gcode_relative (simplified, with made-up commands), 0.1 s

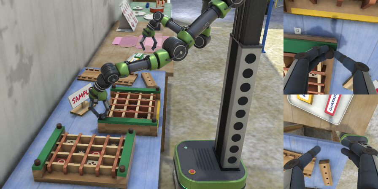R 437 -391 150, 0 0 -100, -99 -15 0, 48, tips 0 -33 145, 12 32 147, -12 32 147. L 719 444 100, -6 2 -100, 99 -13 -6, 12, tips 0 14 144, 12 -13 146, -12 -16 145. Base. Camera 566 1768 914, -3 -88 -47, -100 3 1

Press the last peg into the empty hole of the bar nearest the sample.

T1 G91 G1 X0.0 Y0.0 Z0.0 A0.0 B0.0 C0.0 S48.4
T2 G91 G1 X0.0 Y0.1 Z-1.0 A0.0 B0.0 C0.0 S0.0
